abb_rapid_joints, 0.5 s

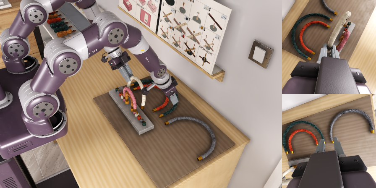R joints 1 40 20 87 0 8 3, 589 -198 170, 42 -1 -91, -6 -100 -2, 32. L joints -6 42 13 105 -90 -30 31, 495 31 166, 24 -53 -81, -93 -36 -4, 16. Torso joints 765. Base. Camera 36 -864 973, 37 64 -67, 86 -50 0
T_ROB_R: MoveAbsJ [1.0,39.6,20.0,87.1,-0.1,8.3,2.8], vmax, fine, tool0;
T_ROB_R: g_MoveTo 31.8;
T_ROB_L: MoveAbsJ [-5.9,41.8,12.8,105.4,-89.5,-30.3,31.5], vmax, fine, tool0;
T_ROB_L: g_MoveTo 16.0;
Set_torso [765.1];
Set_base [0.0,0.0,0.0];

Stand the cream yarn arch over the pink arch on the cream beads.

T_ROB_R: MoveAbsJ [-7.5,64.9,10.0,61.9,0.1,37.5,6.8], vmax, fine, tool0;
T_ROB_L: MoveAbsJ [-6.2,34.8,21.3,116.2,-55.1,-34.8,-8.7], vmax, fine, tool0;
T_ROB_L: g_MoveTo 0.0;
Set_torso [763.0];
Set_base [0.1,0.1,0.0];
